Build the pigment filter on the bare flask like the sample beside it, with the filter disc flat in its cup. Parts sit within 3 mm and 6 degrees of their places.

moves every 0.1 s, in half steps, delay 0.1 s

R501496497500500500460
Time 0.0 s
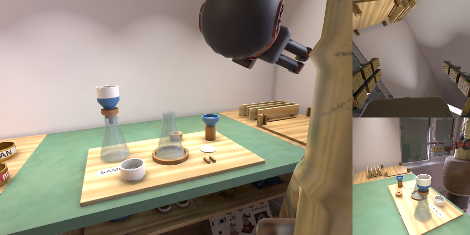C515 R551493370547507588422458546132e539386297

R499496503499502503460
R495494509497504508460
R490490517494506516500
R483488525490508522500
R477486532487510525460
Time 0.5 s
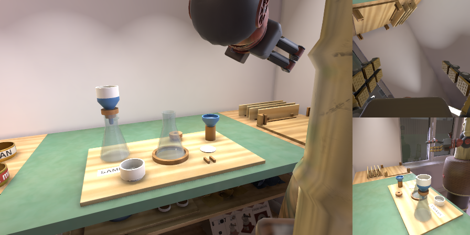C515 R548491374550515585428452551123e544382295

R473486538484512529460
R472488541483512531460
R470490542486512532468
R470492542486512532500
R470492542486512532500
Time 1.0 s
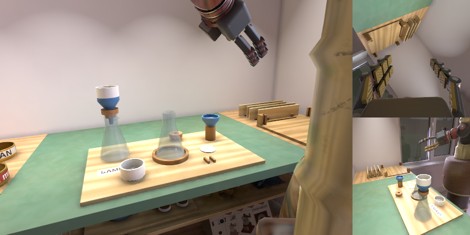C515 R542490385552538577448443563083e551377293

R470494542486512532500
R470498542485512531500
R469500542483510531500
R469500542484510533500
R470502540486512532500
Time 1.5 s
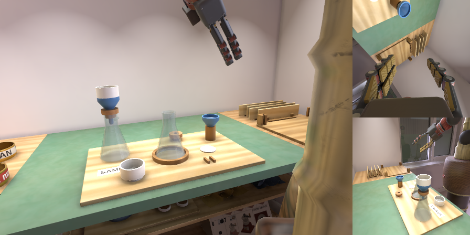C515 R532490398544564563476441577074e553374297

R471504539486512532500
R471508539486512532500
R470510542486512532500
R470512540485512531500
R470514540485512531500
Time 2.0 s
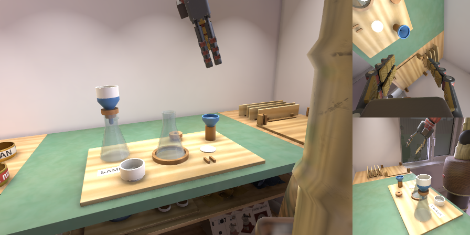C515 R524494410530582549503448586074e551374305

R471516539486512532500
R472518536486512532500
R474520536486512532500
R474524536486512532500
R474526536486512532500
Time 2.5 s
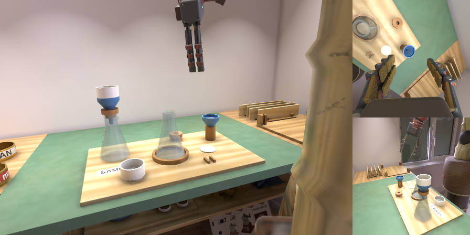C515 R516500421509593535527464589074e550377317

R474530531486512532500
R475534528486512532500
R478536525486512532500
R483540521485512531500
R487544515485512531500
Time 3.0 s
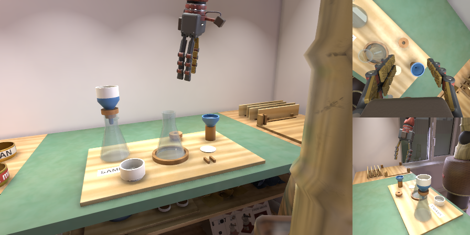C515 R510509429485596523545485588074e550383330

R491544509488510527500
R497538503491508524500
R499528498494504516500
R502524495
R502514495
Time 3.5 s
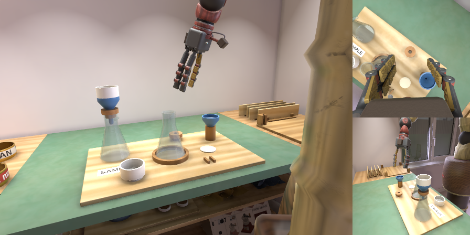C515 R508519431470594518552500586074e552388338

R502506495
hold
hold
hold
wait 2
R503492497
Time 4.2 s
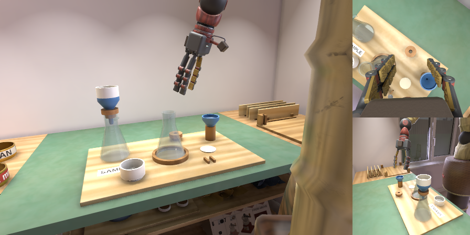C515 R509520431470594518551500586074e552389339

hold
hold
hold
hold
R503500497
R503512497e497520508
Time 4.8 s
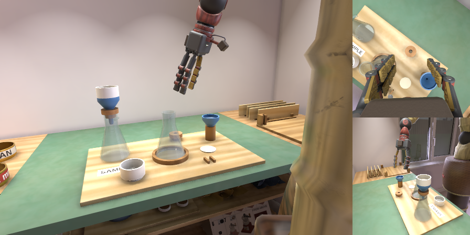C515 R509520431470594518551500586074e552388338

R503530497e496536511
R503544497e495548513
R502542499e496546511
R501536497e497544508
R501524497e497540503
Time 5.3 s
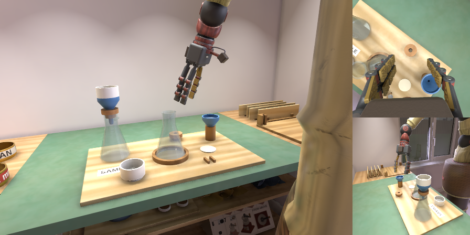C515 R509530431470594518551500586074e552396339

Re498528501
hold
hold
hold
hold
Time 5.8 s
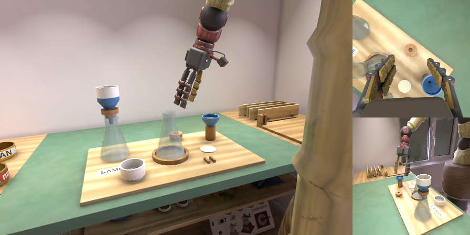C515 R509532431470594518551500586074e552401338

R497514499
R494528501
R486548504
R482556508
R480566509
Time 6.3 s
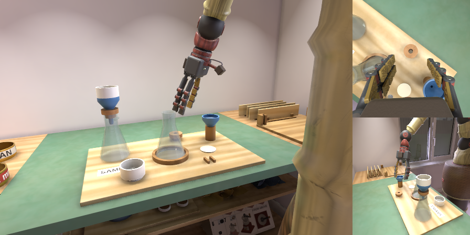C515 R506540432470594518551500586074e550404342

R480564509
R480564509
R481562511
R483560510
R485550506
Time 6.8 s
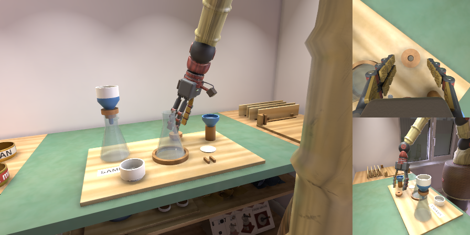C515 R501558435470594518551500586074e545415352

R489534505
R494520501501500502463
R497508499
hold
R502496499
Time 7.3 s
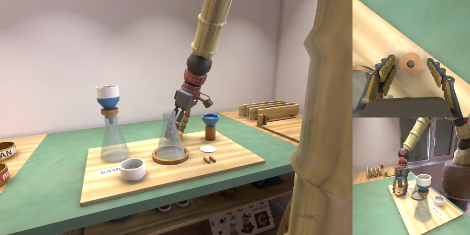C515 R498565436470594518551500586071e542422356

hold
hold
hold
hold
hold
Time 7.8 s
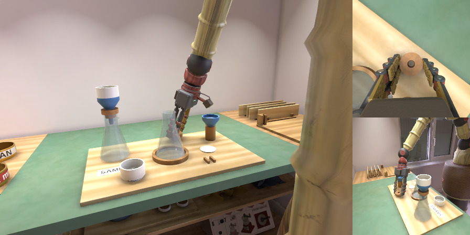C515 R498565437470594518551500586050e542422357

R501486497
R501472497500502500500
R501448497500506500500
R501428493500510500500
R501406488500516500500
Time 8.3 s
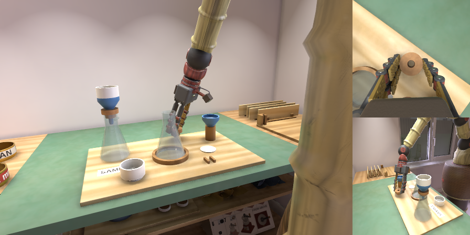C515 R498556436470594519555500584050e543416352

R502396479500520500500
R500392470500522500500
R498394457500522500500
R496402443498522501500
R495412430498522501500
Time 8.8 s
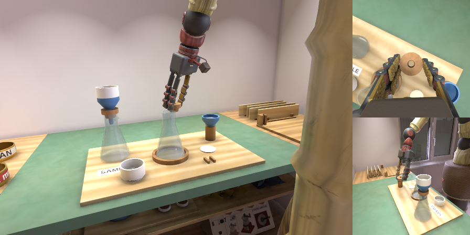C515 R498532429474593525569499573050e545402338

R492426418497522499500
R492440409497522499500
R492458407498520501500
R493472416498518501500
R494490433498514501500
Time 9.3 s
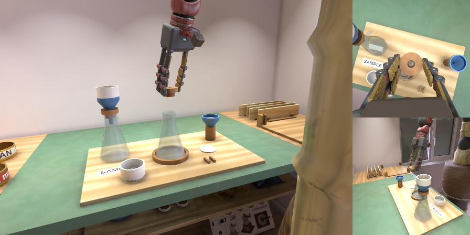C515 R495517408479593529581500558050e549389315

R497504453498510501500
R499514474
R500516489500502500500
R501510497
R503502497500500500500
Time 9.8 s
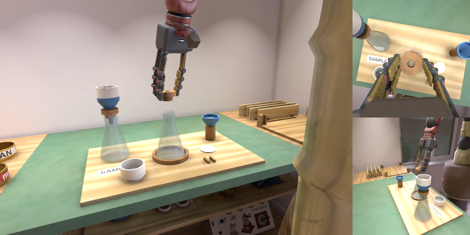C515 R493519400481593530585500553050e550387309

R503496497
hold
R502498499
R504508498
R504520500
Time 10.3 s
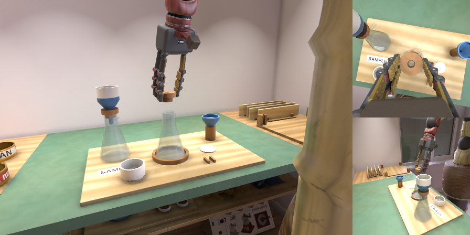C515 R493520400481593530585500553050e549387310

R504530500
R503534501
R503530497
R503522497
R503514497
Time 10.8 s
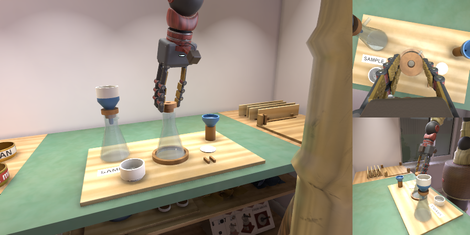C515 R494528400481593530585500553050e547390314

R502512499
R500512500
R502514499
R502518499
R500520500
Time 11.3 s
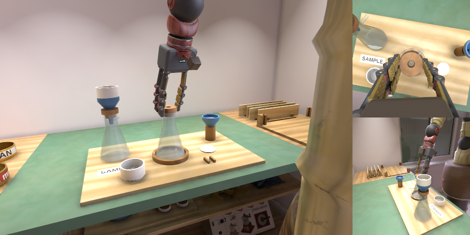C515 R494531400481593531585500553050e545391316

R502522499
R501526497
R501522497
hold
hold
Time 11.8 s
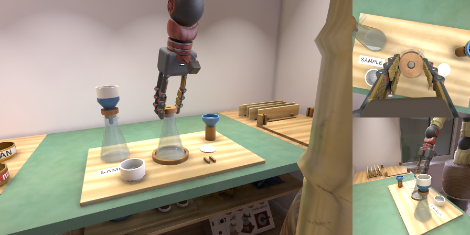C515 R494533400481593531585500552049e545392317

R503508497
R503502497497500499519
hold
R503500497
hold
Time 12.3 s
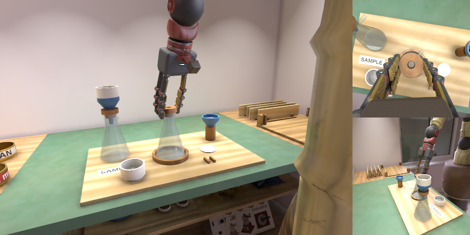C515 R494533400481593530585500552051e545392317

hold
hold
hold
R501496497
R501496497
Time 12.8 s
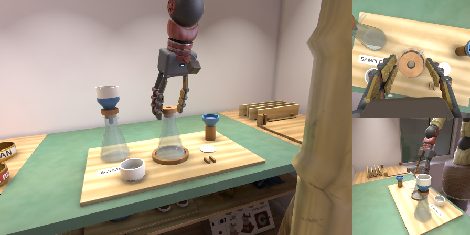C515 R494533400481593530585500552068e545392317

R504486494
R509470490
R515448485500502500500
R523432483500506500520
R535436495499508498500
R548450514499510498500
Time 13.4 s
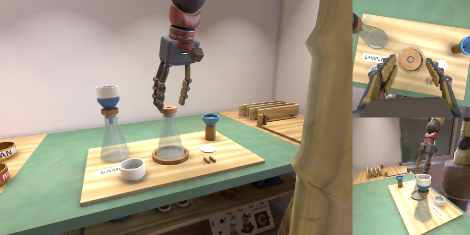C515 R496524398482593531586500551068e550388310

R563476538497514499500
R574492557497516499500
R578508566499516498500
R577518569499516498500
R574526568499518498500
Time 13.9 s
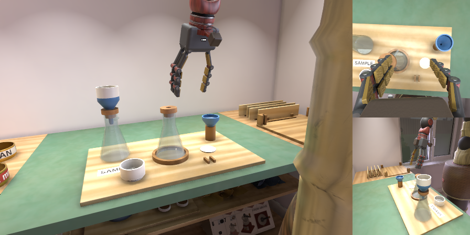C515 R512519408486594531592501540088e555387311

R569530568502518499500
R563532564502516499500
R554534557501514497500
R537534545501512497500
R520534530502508499500
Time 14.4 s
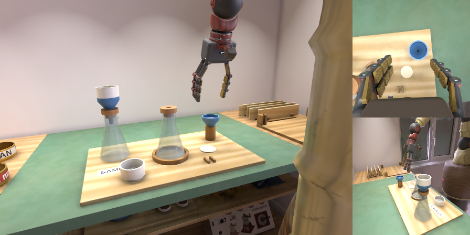C515 R531529426491595531597500526088e556394328

R509526516502504499500
R503518507
hold
hold
R501496497
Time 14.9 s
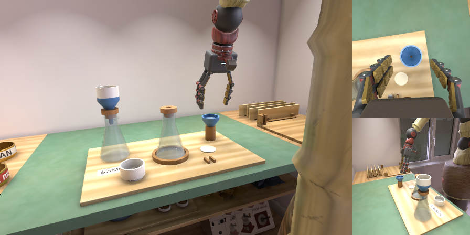C515 R532535430493594532597500523088e556397332

hold
R502500499
R501506502
R502518504
R500534509
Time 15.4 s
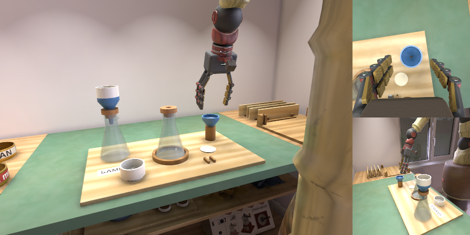C515 R532536430493594532597500523088e555398334

R498546514
R498544514
R498538510
R499522507
R501512502
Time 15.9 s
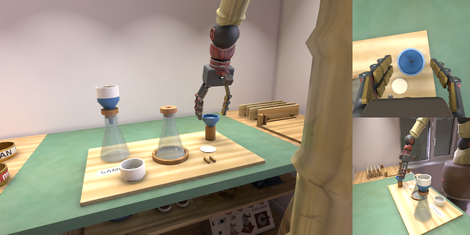C515 R532546434493595532597500523088e554403341

R502504499
hold
R502496499
R502496499500500500474
hold
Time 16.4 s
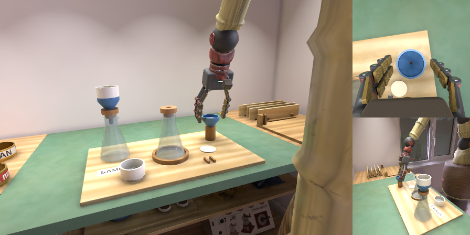C515 R531549434493594532597500523088e553405343

hold
R501498497
hold
hold
hold
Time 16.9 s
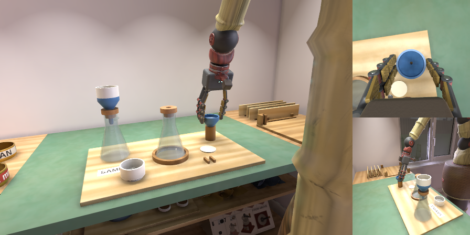C515 R531549434493594532597500523065e553405343

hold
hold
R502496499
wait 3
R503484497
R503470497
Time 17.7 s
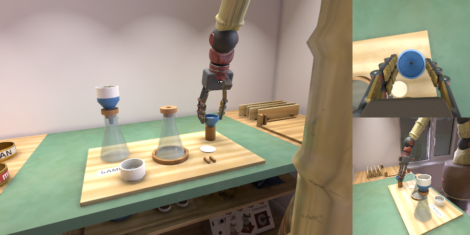C515 R531549434493595532597500523063e553405343

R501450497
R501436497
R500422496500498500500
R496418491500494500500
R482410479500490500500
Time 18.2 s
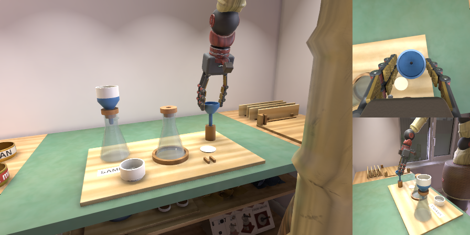C515 R531534434492594532597500524064e555399336

R467408464500488500500
R453414449500486500500
R442424438498484501500
R436434434498484501500
R432442432498484501500
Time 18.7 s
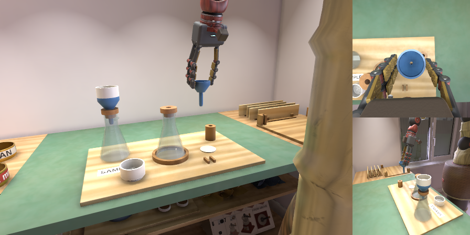C515 R519513423488594531593500536063e555389320

R431450428500484500500
R430454426498484501500
R432460430498486501500
R438470435498486501500
R450486448498488501500
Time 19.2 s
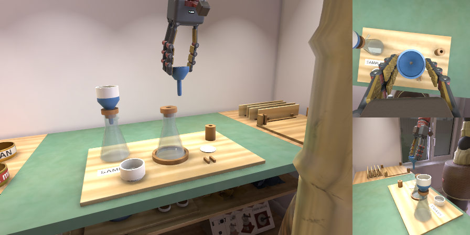C515 R499501405485594529587499549063e555384304

R466498463498492501500
R482510479
R494514492
R501510497
R504500498501498502500
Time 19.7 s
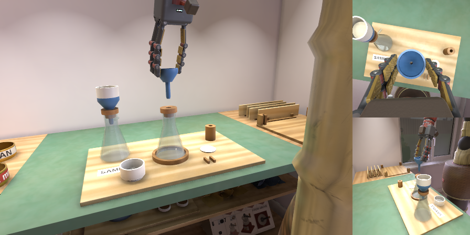C515 R494503400484595528586500552063e554384303

R503496497
hold
hold
hold
R502508499
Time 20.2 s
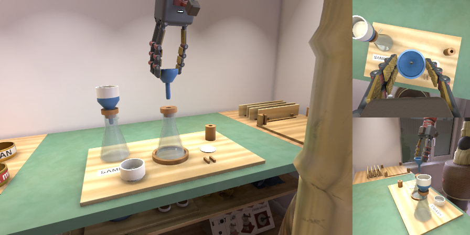C515 R494503400483594528585500553063e554384303

R502518499
R501526497
R501526497501500502500
R503526497
R504526498
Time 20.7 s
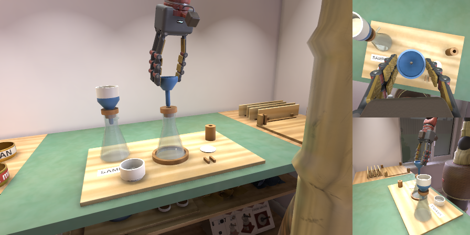C515 R494509400482594528585500553063e552385305

R502532499
R502540499
R501540497
R501532497
R503520497
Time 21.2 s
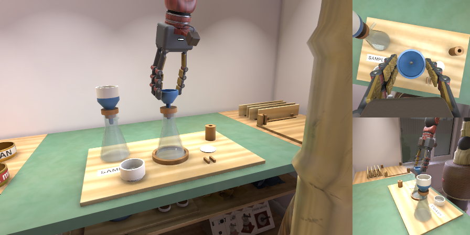C515 R494520400482594528585500553063e549388310

R503512497502500499519
hold
hold
hold
R502498499
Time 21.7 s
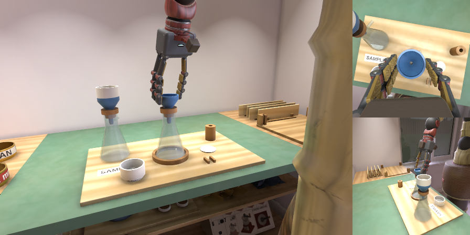C515 R494522400483594529585499553068e548389311

hold
hold
hold
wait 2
R504484494
R508468488
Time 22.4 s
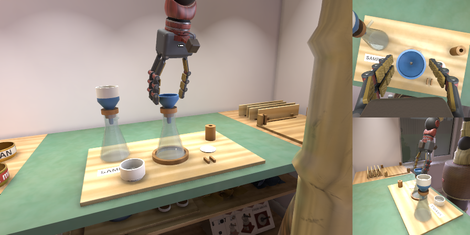C515 R494522400483594529585500553082e549388311

R511454480
R513448470500498500506
R510456448498494501500
R502470427497490499500
R488498413497488499500
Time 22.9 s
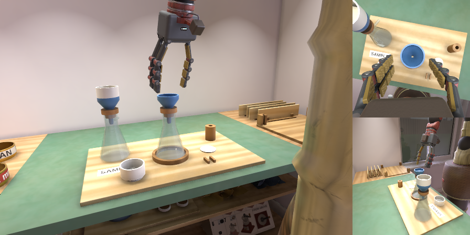C515 R495512394482594528584500554082e554385302

R473526414497488499500
R460554424497488497500
R453570438497486497500
R449580450497486499500
R450584461497486499500
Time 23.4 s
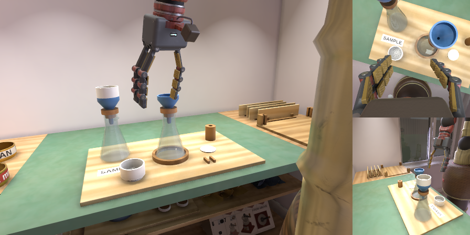C515 R487521374481595525578499563088e552385298

R452584471497486499500
R453584479498486501500
R462574488498488501500
R472560495498492501500
R485540500
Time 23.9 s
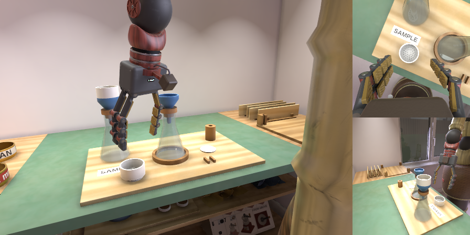C515 R474543368480596520570499572088e536394309

R494524501
R498508501
hold
hold
R501506502
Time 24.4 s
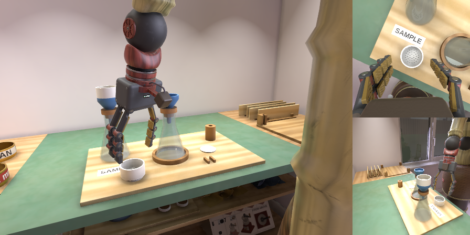C515 R472550368479596520568500573088e531397313

R500518504
R497536508
R493546510
R492544508
R494534505
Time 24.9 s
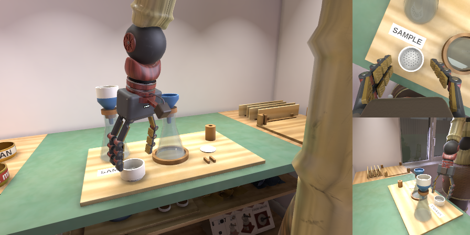C515 R471557370480596519568500573088e527402318

R496522502
R500514500
R500504500
hold
hold
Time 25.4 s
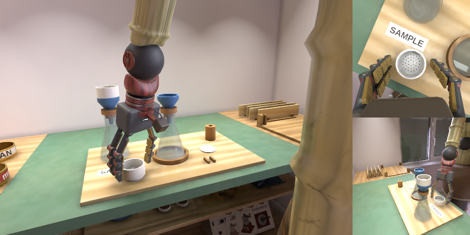C515 R470564371479596520568500573088e523406321

R502496499500500500474
hold
R502498499
hold
hold
hold
